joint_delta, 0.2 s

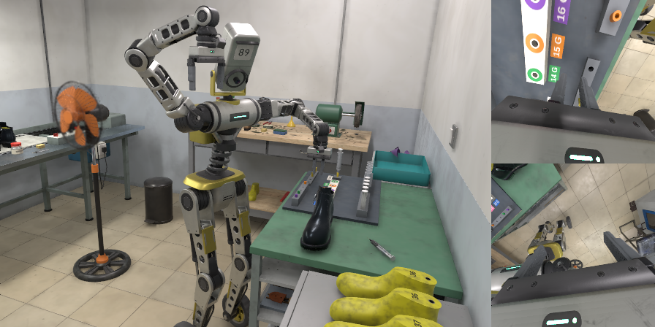R joints 16 143 19 96 -29 111 -160, 251 -316 516, 0 0 -100, 0 -100 0, 110. L joints 102 98 -118 128 -102 77 -37, 281 388 80, 1 0 -100, -93 -36 -1, 24. Torso joints 473. Base. Camera 1168 -1156 624, -63 72 -28, 74 67 4

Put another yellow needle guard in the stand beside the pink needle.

L522619492508480530397500 B500500500
